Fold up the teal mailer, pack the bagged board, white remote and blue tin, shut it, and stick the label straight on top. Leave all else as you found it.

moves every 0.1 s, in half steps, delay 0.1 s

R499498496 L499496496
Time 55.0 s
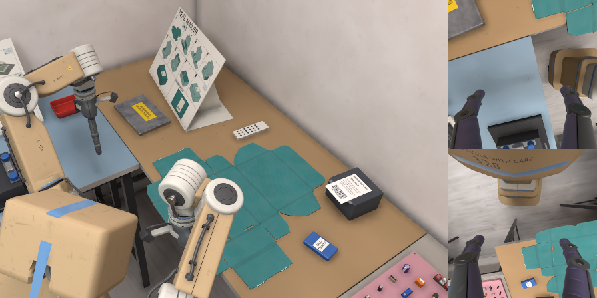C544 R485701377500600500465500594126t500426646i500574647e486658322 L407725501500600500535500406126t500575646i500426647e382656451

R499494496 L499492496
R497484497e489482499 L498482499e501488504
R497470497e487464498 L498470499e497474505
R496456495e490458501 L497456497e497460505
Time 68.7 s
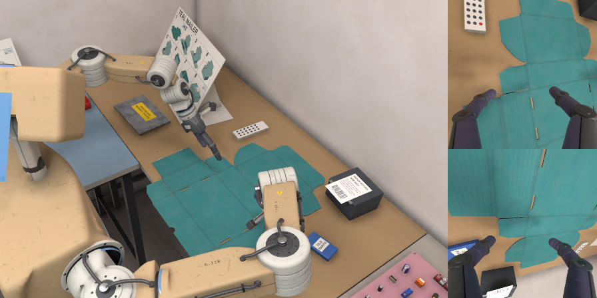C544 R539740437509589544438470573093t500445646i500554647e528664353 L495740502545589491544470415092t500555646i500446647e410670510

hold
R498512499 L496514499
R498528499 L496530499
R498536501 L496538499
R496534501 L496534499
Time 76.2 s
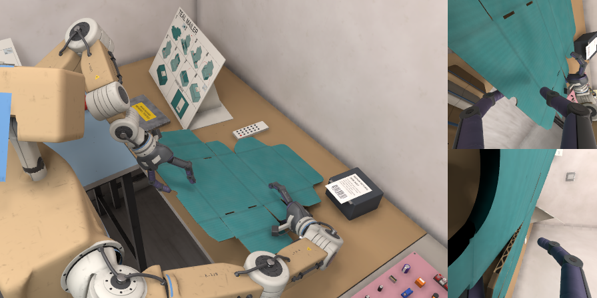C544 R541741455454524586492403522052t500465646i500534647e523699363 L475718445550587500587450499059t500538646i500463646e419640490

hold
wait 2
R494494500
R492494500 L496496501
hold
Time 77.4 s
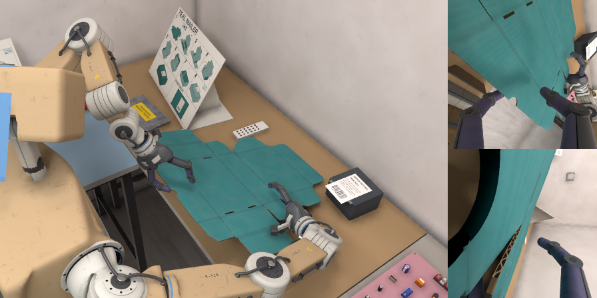C544 R541741455454524586492403522052t500465646i500534647e523699363 L475718445550586500586450500059t500538646i500463646e419640490

L492550502489482499500
L489568504487474500500i500500501
L486580502485470498500
L484582503484468496500e527562500
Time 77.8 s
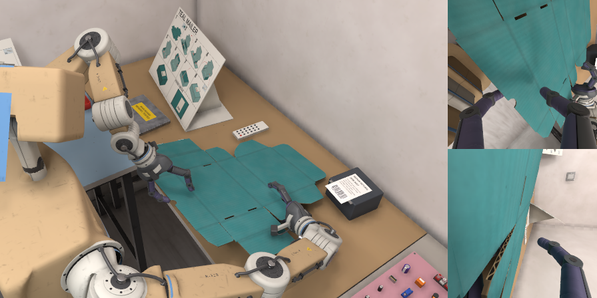C544 R541741456454524586492403522052t500465646i500534647e523699363 L474733446550586501585450520060t500538646i500462647e424651491

L484576503484468496500e523560499
R495494497499498498500 L484570503485470498500e516556504
L484562503487474498500i500500499
L485558505487474498500
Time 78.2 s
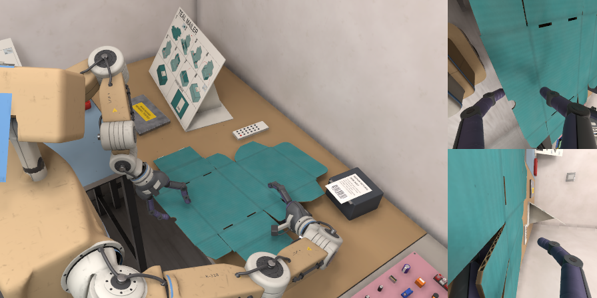C544 R541741455454524585491403523052t500465646i500534647e523699363 L472747447551586502578452541059t500538646i500462647e428659491

L483546505487474498500
L480532504486474496500
L468516497486474496500
Rt500499501 L457502490486474496500t500499500e517488474
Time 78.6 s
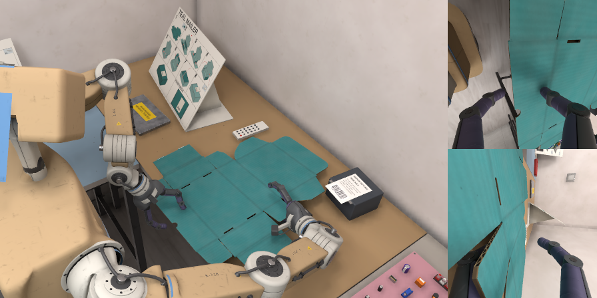C544 R541741455453524585491403523052t500465646i500534647e523698363 L468756448553585503567456559060t500539646i500462646e430669491

R493496498 L459492489486472496500e521468460
L469480495486470496500e516450457
L477458501484468496500e504430465
L485440505484468496500e492422473
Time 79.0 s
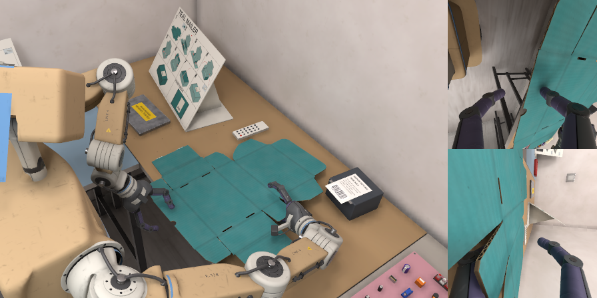C544 R540741455453524585491403523054t500464647i500534647e523698363 L461752446555583506550462578059t500538646i500462646e434659481

Rt500501499 L493442504484468495500
Rt500502499 L501458504483468493500
L521468502483468491500
L542476500483468491500
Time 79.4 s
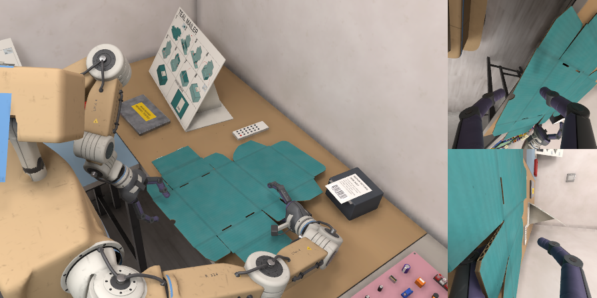C544 R540741455453524585491403523053t500465646i500534647e523698363 L461744447557582508532469590059t500538646i500462646e432650478

L561478500481466491500
L572482503480466489500
L578486508482468489500
L575492513484470490500
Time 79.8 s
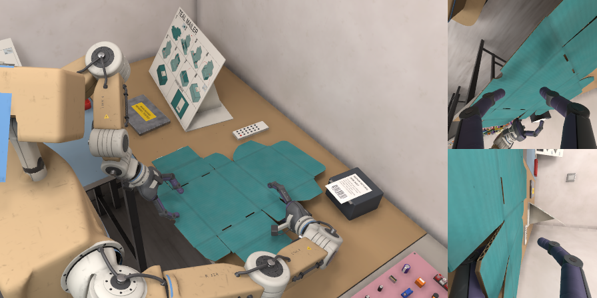C544 R540741455453524585491403523053t500465646i500534647e523698363 L477740448560579512504482598059t500538646i500462646e431651481

L577500518484470488500
L574510523481472487500
L571520526484474488500
L563524527486478490500
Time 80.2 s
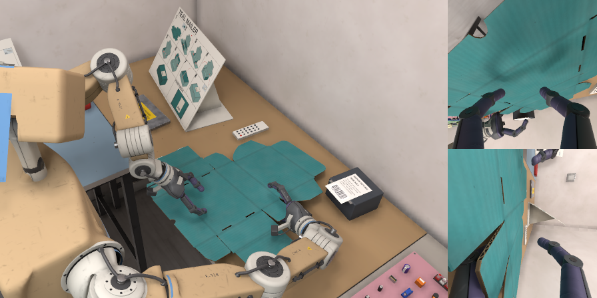C544 R540741455453524585491403523053t500465646i500534647e523698363 L492741452563577515485493599059t500538646i500462646e432656483

L543528518491484490500
L525528513494492494500
L508528506
L503528503
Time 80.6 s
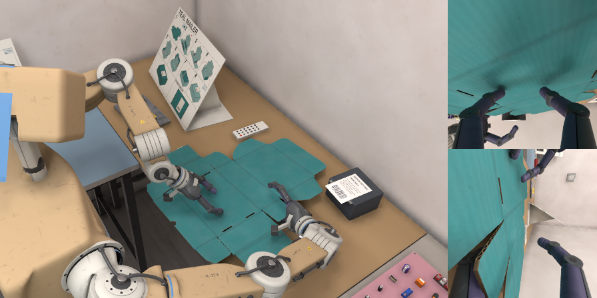C544 R541741455453524585491403523053t500465646i500534647e523698363 L501747456564575516475501597059t500538646i500462646e433664484

L498524501
L496522501
L496524501i500500501
Rt500506500 L496526499t500501501i500501501
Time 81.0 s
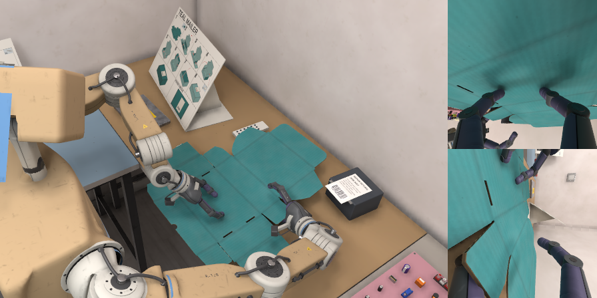C544 R541742455454524585491403523059t500458646i500534647e523699363 L501752456565574517475500597059t500537645i500461646e434669485

Rt500510499 L496526499
Rt500513499 L496526499
Rt500515499 L496524499t500501501
Rt500517498 L494522500t500501501
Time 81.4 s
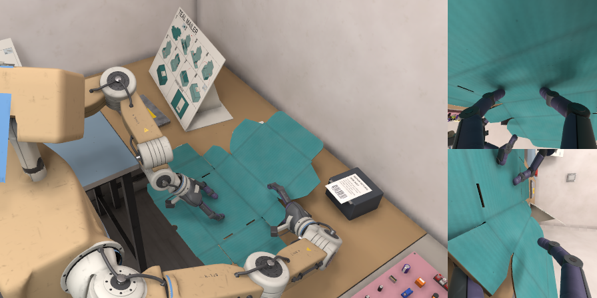C544 R540742455453524585491403523061t500456647i500534647e523699363 L502753456566573518475499597059t500538646i500462647e434670484

Rt500518498 Lt500501501
Rt500517497
Rt500515497
hold
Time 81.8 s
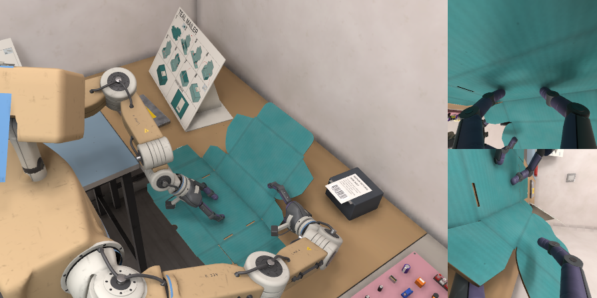C544 R540742455453524585491403522052t500466646i500534647e523699363 L502754456566573517474500597059t500538646i500462646e434671485

hold
Rt500508498
hold
R496494499t500506499
R494490502503498495500t500505499
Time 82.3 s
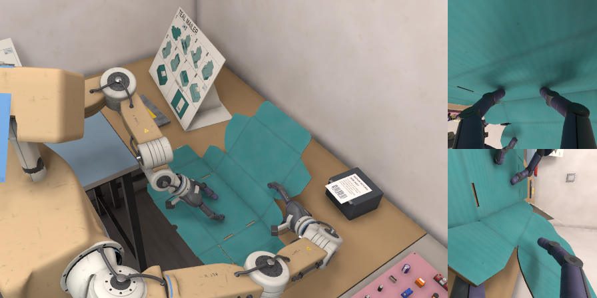C544 R540741455453524585491403522049t500469645i500534647e523699363 L502754456566573517474500597059t500538646i500462646e434671485

R493484504506492486500
R492478507511486476500t500504500
R490472507515482468500t500504500
R487474504517480466500t500503500
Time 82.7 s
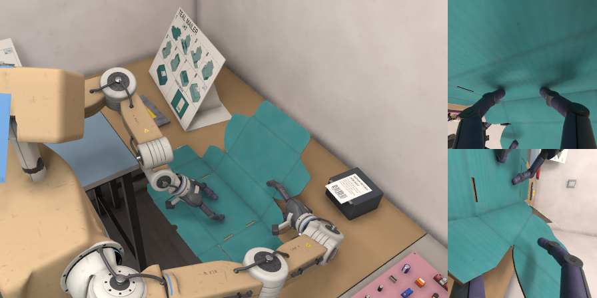C544 R540739456451524584480403517050t500468646i500534647e522697366 L502754456566573517474500597059t500538646i500462646e434671485

R484480496517482466500t500504499 Li500500501
R481484491515486468500t500504499 Lt500502501
R476486484516488470500
R473486481514488471500
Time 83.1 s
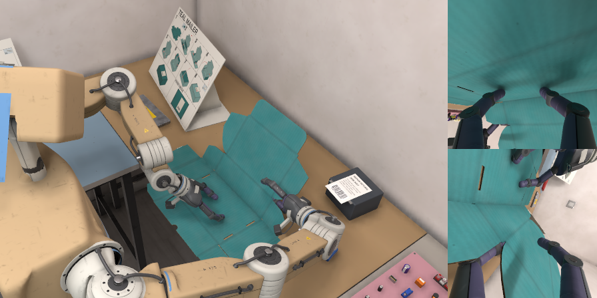C544 R538736456447527581456410501052t500466646i500534647e524694365 L502754456566573517474500597059t500538646i500462647e434671485

R471490480514488471500t500505499
R471494480514490471500
R473494481514490471500
R473496481512490471500
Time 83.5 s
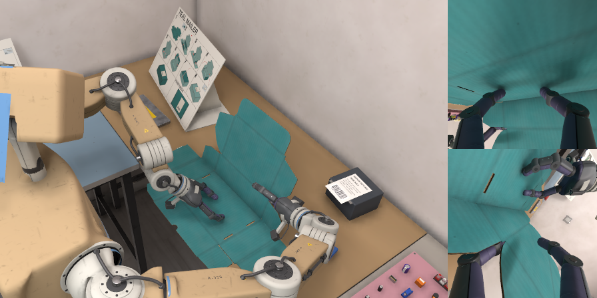C544 R533734453447529579438422488052t500465646i500534647e528690354 L502754456566573517474500597059t500538646i500463647e434671485

R473498481512490471500
R471500480512492471500e508476472
R473502479512492471500
R473506479513494473500t500504499 Lt500502500i500499500
